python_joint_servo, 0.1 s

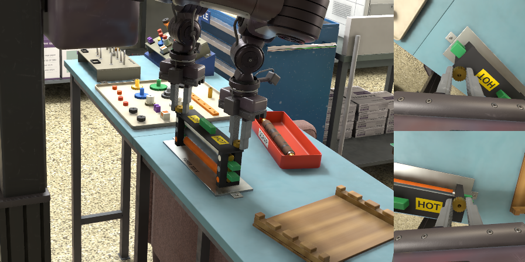R joints 79 39 -104 113 -74 -16 146, 376 -131 115, 0 0 -100, 29 -96 0, 23. L joints 97 31 -127 121 -57 -12 -147, 335 123 114, 0 0 -100, 61 -79 0, 23. Torso joints 930. Base. Camera -332 -1357 706, 41 83 -37, 91 -41 6
right.servo_j([1.382, 0.680, -1.816, 1.967, -1.287, -0.277, 2.544])
right.gripper.move(0.023)
left.servo_j([1.699, 0.536, -2.225, 2.120, -1.003, -0.201, -2.563])
left.gripper.move(0.023)
torso.move(0.930)
base.move(0.000, 0.000, 0.000)

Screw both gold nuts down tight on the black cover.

right.servo_j([1.361, 0.682, -1.788, 1.961, -1.306, -0.285, 2.728])
right.gripper.move(0.038)
left.servo_j([1.715, 0.525, -2.243, 2.122, -0.985, -0.192, -2.740])
left.gripper.move(0.033)
